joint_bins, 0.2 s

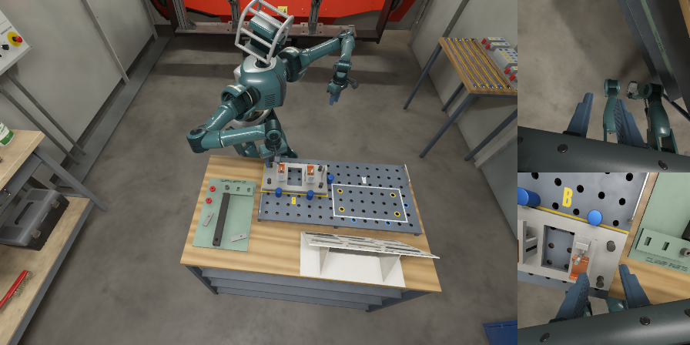R joints 122 73 -104 117 -74 100 71, 371 -325 1028, 0 1 -100, -44 -90 -1, 42. L joints 119 58 -99 125 -69 94 59, 349 215 1028, 0 0 -100, -14 -99 0, 30. Torso joints 350. Base. Camera 792 -849 1915, -40 41 -82, 74 67 -3

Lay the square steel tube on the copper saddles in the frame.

124 148 132 125 118 136 42 101 128 128 128 128 128 128 128 69 128 128 128 128
